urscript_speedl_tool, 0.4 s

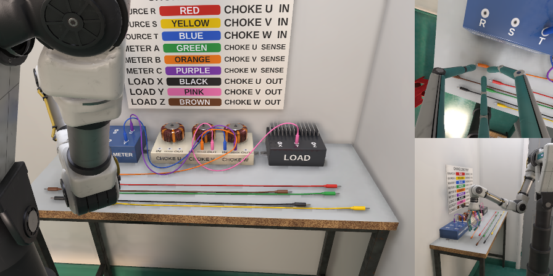R -395 549 838, -13 99 4, 94 14 -31, 27, tips 0 -29 199, 14 8 199, -13 8 199. Base. Camera 616, -2 50 87, 100 3 0

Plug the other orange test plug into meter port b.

speedl(in_tool([-0.009, 0.021, -0.003, 0.00, -0.07, -0.61]), a=5)
rq_move(216)
set_thumb([0.000, 0.000, 0.000])
set_index([0.000, 0.000, 0.000])
set_middle([0.000, 0.000, 0.000])
set_base([0.000, 0.000, 0.000])
